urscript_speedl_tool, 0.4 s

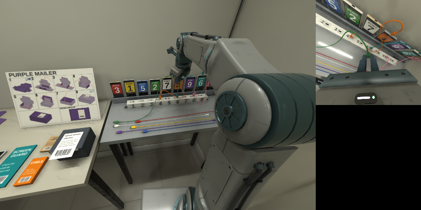R 114 261 562, 0 90 44, 71 -31 63, 11. Head -2 38. Camera 464, 0 61 79, 100 0 0

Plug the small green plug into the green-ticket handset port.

speedl(in_tool([0.123, -0.053, -0.039, -0.06, 0.41, 0.57]), a=5)
rq_move(255)
set_head([0.00, 0.00])
